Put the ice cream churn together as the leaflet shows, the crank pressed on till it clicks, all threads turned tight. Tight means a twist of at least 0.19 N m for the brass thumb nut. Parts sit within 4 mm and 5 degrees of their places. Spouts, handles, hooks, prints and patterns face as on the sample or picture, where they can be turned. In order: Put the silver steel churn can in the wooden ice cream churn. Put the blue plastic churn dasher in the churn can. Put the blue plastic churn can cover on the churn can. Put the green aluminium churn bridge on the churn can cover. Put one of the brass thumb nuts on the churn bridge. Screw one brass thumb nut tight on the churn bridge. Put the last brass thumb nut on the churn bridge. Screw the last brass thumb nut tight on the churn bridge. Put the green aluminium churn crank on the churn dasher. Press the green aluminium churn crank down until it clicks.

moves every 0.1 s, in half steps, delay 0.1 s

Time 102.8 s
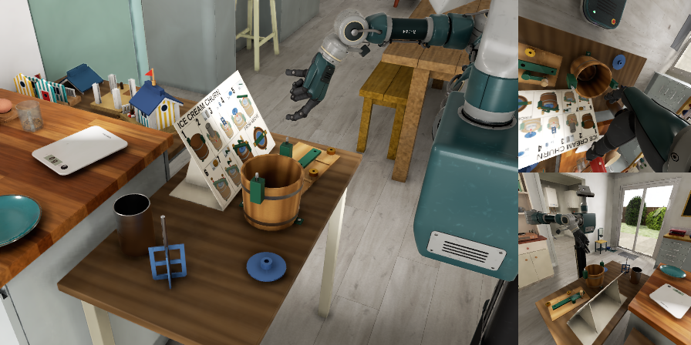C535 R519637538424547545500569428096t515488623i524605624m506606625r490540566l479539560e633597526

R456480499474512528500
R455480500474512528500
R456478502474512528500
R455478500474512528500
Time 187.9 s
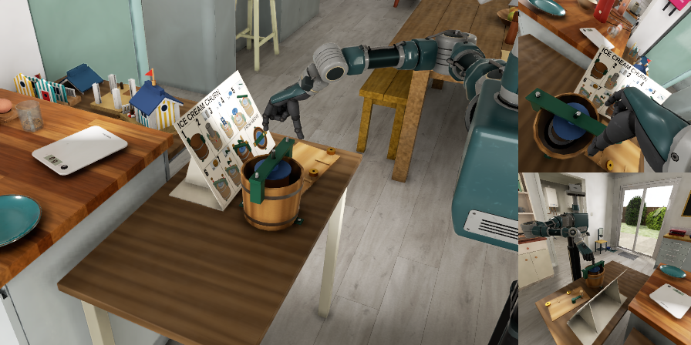C535 R520664540497600493411500546052t515499626i515589625m506543574r490540566l479539559e625613546

R567524572504520499500i500488500
R570530579503522497500t500504498i500489500
R569536578503522497500t500508499i500495500
R566546575504524496500t500510500i500497500
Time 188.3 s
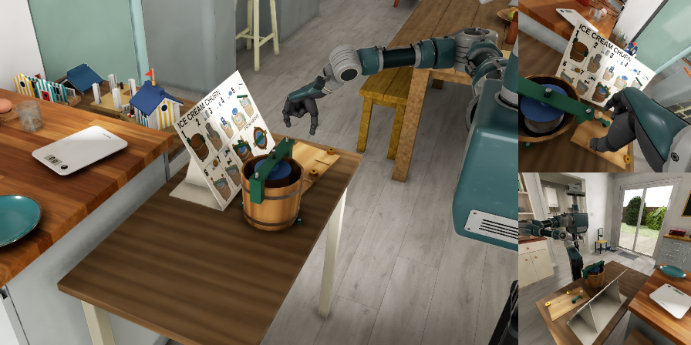C535 R533670556497600495419500559037t515507624i515577625m506543574r490540566l479539559e637611544

R560560567504524496500t500511500
R550576557504526496500t500502500i500494499
R541590544504526496500t500499500i500499500
R528600529506524498500t500503500
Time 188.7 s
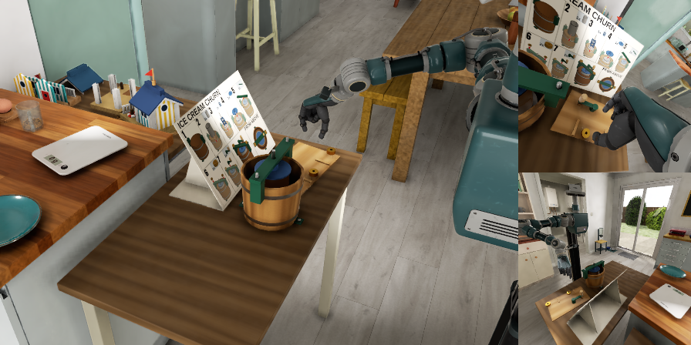C535 R544685569499600498431500572029t515514624i515573625m506543574r490540566l479539559e641612543

R517604517504522499500t500505500i500497500e470528505
R508596506503520497500t500502500i500501500e464532505
R503578500503516497500t500502500i500501500e466530504
R502554496501510499500
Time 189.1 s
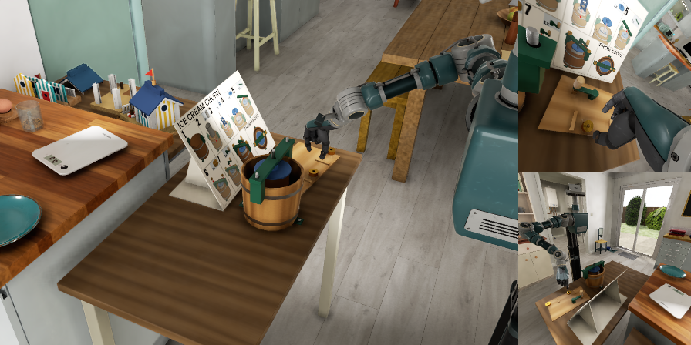C535 R546702572500600500440500580026t515518624i515574625m506543574r490540566l479539559e636616544

R502532496503506500500
R503514497
hold
hold
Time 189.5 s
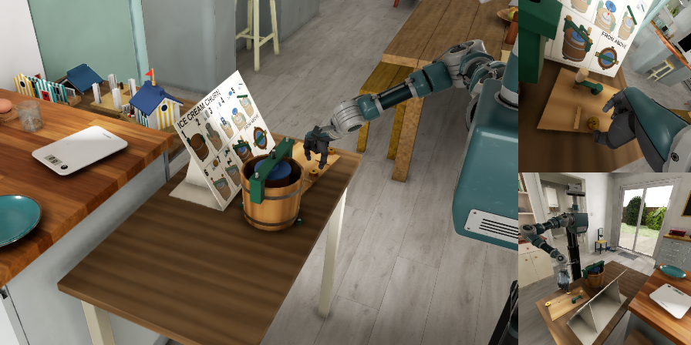C535 R546709572501600502444499583025t515519625i515575625m506543574r490540566l479539559e633620544

hold
R500504497
R500512497
R500524497
R500532497
